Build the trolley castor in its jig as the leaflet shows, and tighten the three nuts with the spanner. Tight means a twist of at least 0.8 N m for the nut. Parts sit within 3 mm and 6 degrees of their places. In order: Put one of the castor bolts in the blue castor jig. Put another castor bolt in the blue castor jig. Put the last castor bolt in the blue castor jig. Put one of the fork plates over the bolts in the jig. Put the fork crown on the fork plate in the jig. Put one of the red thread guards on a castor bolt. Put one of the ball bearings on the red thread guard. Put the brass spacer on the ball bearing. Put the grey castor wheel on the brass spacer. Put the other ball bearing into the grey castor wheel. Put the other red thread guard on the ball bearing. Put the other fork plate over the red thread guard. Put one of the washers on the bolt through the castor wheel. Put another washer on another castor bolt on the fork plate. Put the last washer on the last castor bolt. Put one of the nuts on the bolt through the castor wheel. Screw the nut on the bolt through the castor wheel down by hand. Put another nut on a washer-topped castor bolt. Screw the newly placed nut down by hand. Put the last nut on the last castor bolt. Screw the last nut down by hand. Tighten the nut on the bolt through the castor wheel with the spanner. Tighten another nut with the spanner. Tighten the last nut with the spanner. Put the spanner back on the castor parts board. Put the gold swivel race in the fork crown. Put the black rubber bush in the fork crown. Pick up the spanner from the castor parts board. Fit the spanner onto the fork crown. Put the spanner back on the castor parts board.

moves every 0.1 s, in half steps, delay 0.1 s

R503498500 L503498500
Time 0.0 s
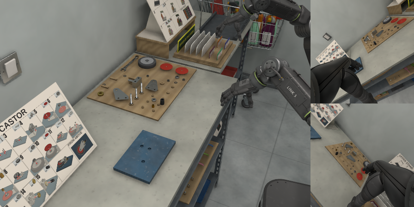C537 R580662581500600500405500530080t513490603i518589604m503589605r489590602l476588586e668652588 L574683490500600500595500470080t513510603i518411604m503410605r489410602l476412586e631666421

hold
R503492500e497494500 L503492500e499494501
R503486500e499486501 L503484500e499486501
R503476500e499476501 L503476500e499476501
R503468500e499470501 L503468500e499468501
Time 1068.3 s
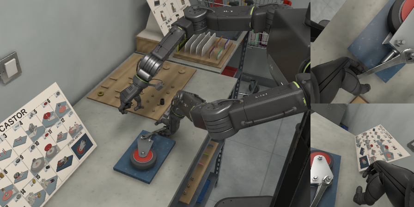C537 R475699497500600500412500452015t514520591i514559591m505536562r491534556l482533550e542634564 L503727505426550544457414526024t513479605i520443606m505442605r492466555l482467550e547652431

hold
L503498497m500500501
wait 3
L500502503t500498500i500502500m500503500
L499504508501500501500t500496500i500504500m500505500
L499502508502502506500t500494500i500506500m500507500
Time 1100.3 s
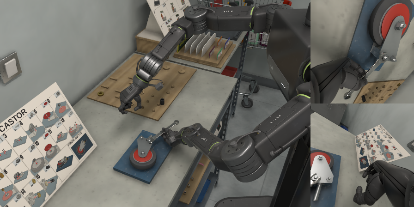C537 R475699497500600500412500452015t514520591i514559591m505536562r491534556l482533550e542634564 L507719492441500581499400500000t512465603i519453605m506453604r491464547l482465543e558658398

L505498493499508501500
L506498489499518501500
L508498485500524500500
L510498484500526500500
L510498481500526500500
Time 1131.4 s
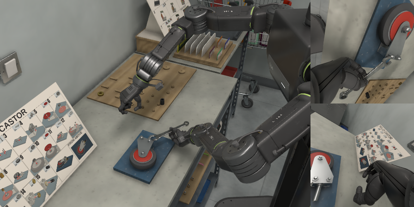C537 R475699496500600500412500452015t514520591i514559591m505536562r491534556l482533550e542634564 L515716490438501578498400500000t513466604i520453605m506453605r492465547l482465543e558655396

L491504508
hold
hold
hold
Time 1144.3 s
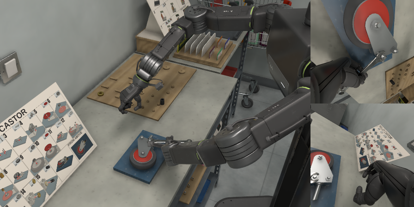C537 R475699497500600500412500452015t514520591i514559591m505536562r491534556l482533550e542634564 L513718482505500600500400500000t514454600i521453604m504461602r491464547l482465543e552645397

hold
hold
L500500484500508500500
L500500479500514500500
L500500479500514500500
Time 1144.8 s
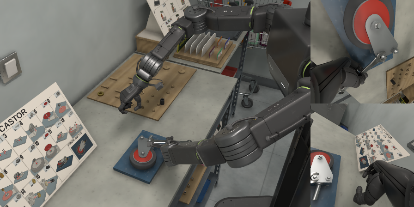C537 R475699497500600500412500452015t514520591i514559591m505536562r491534556l482533550e542634564 L513718481506500600500400500000t514455600i521453604m504461602r491464547l482465543e552645398

Le497496505
hold
L501500489499500501500
hold
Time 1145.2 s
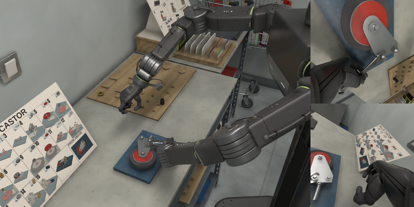C537 R475699497500600500412500452015t514520591i514559591m505536562r491534556l482533550e542634564 L513718480513500599500400500000t514455600i521453604m504461602r491464547l482465543e551645399

hold
hold
L500500484500508500500
L498500480500514500500
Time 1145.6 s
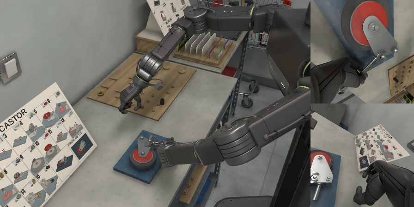C537 R475699497500600500412500452015t514520591i514559591m505536562r491534556l482533550e542634564 L513718480513500599500400500000t514455600i521453604m504461602r491464547l482465543e551644399

L498500480500512500500
hold
hold
hold
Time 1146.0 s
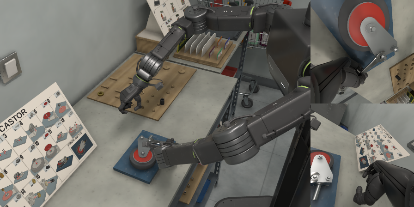C537 R475699497500600500412500452015t514520591i514559591m505536562r491534556l482533550e542634564 L513718479520500598500400500000t514455600i521453604m504461602r491464547l482465543e551645400

L501500489
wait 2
L500500482499508501500
L499500477499514501500
L498500480500514500500
L500500484
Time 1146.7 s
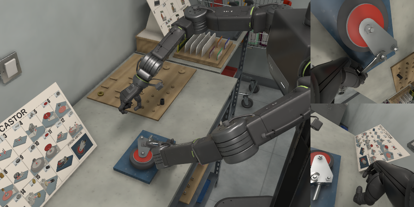C537 R475699497500600500412500452015t514520591i514559591m505536562r491534556l482533550e542634564 L513718478525500597500400500000t514455600i521453604m504461602r491464547l482465543e550645401

hold
hold
hold
L498500483499506501500
L497500479497514500500
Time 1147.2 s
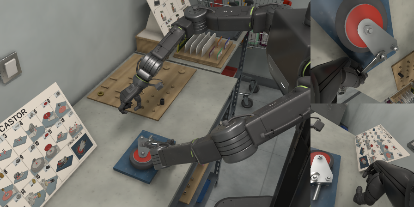C537 R475699497500600500412500452015t514520591i514559591m505536562r491534556l482533550e542634564 L513718477527500596500400500000t514455600i521453604m504461602r491464547l482465543e550646402

L497500479
hold
hold
hold
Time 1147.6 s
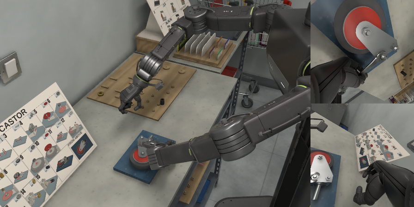C537 R475699497500600500412500452015t514520591i514559591m505536562r491534556l482533550e542634564 L513718476533500594500400500000t514455600i521453604m504461602r491464547l482465543e550646404

hold
L495500483500502500500
L494500478500504500500
hold
hold
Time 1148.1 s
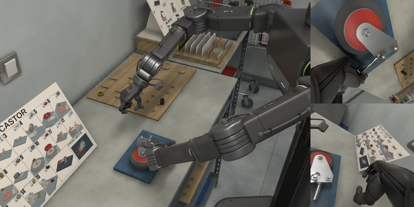C537 R476699497500600500412500452015t514520591i514559591m505536562r491534556l482533550e542634564 L513718475535500594500400500000t514455600i521453604m504461602r491464547l482465543e549646404

hold
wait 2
L495500483499502501500
L494500478
L493500480499502501500
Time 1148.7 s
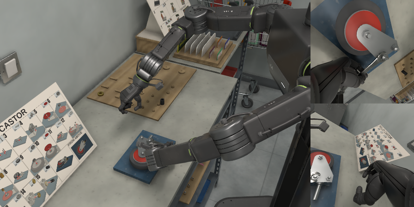C537 R476699497500600500412500452015t514520591i514559591m505536562r491534556l482533550e542634564 L512718474536500593500400500000t514455600i521453604m504461602r491464547l482465543e549646405

hold
hold
L497500487500500500500
hold
hold
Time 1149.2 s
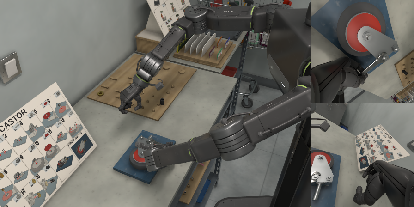C537 R476699497500600500412500452015t514520591i514559591m505536562r491534556l482533550e542634564 L512718474537500593500400500000t514455601i521453604m504461602r491464547l482465543e549647405

hold
L494502481499502501500
L493502477
L491500478499502501500
hold
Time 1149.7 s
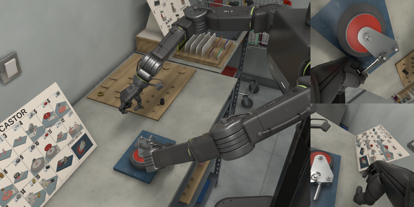C537 R476699497500600500412500452015t514520591i514559591m505536562r491534556l482533550e542634564 L512718473538500593500400500000t514455601i521453604m504461602r491464547l482465543e549647405

L495500486500500500500
hold
hold
hold
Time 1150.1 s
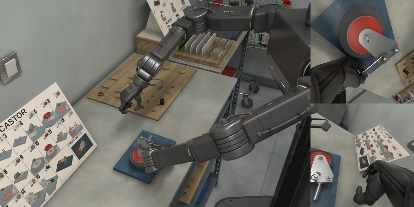C537 R476699497500600500412500452015t514520591i514559591m505536562r491534556l482533550e542634564 L512718472538500592500400500000t514455601i521453604m504461602r491464547l482465543e549647406

L493500483499502501500
L491500478
hold
hold
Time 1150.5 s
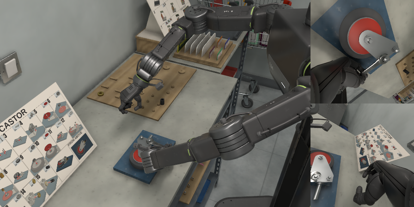C537 R476699497500600500412500452015t514520591i514559591m505536562r491534556l482533550e542634564 L511718471539500592500400500000t514455601i521453604m504461602r491464547l482465543e549647406

hold
L495500486
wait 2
L493500483500502500500
L489500478500504500500
hold
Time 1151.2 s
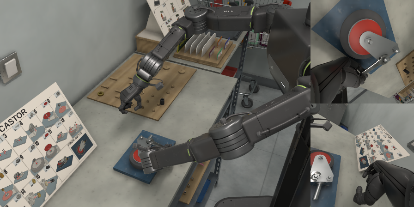C537 R476699497500600500412500452015t514520591i514559591m505536562r491534556l482533550e542634564 L511718471540500591500400500000t514455601i521453604m504461602r491464547l482465543e549648406

hold
hold
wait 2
L498502489499492501500
L501502492499486501500
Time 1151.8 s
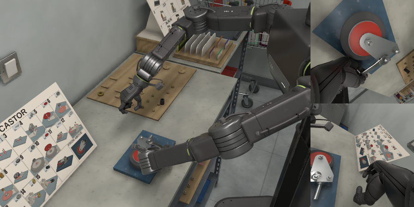C537 R476699497500600500412500452015t514520591i514559591m505536562r491534556l482533550e542634564 L510718470542499591499400500000t514455601i521453604m504461602r491464547l482465543e549648408

L502502496499480501500
L504502499499480501500
hold
L502500496500492500500
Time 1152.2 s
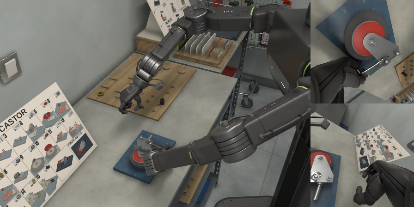C537 R475699497500600500412500452015t514520591i514559591m505536562r491534556l482533550e542634564 L511718471533500594500400500000t514456601i521453604m504462602r491464547l482465543e550647403

Lt503482489
hold
hold
hold
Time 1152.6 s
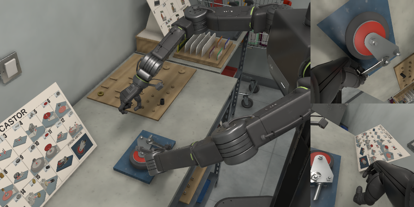C537 R475699497500600500412500452015t514520591i514559591m505536562r491534556l482533550e542634564 L511718471531500595500400500000t514456601i521453604m504462602r491464547l482465543e551647402

L500498494t501490495i498505498m500503498
L500496494t499500500i500501500m500501500e497492503
L500496494t500501500i500499500m500499500
L499498493500502500500t500501500i500499500m500498500
L499498490500506500500t500502500i500499500m500498500
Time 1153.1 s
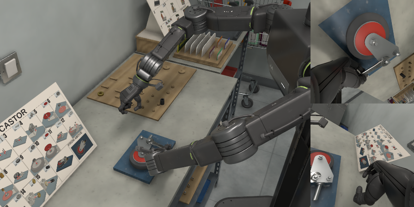C537 R475699497500600500412500452015t514520591i514559591m505536562r491534556l482533550e542634564 L511718470531500595500400500000t514457602i521451605m504461602r491464547l482465543e550646402

L498500489499508501500t499503500i500498500m500497500
L498500486499508501500i500500499m500497499
L497502484500508500500t499503500i500502499
L497502484500506500500
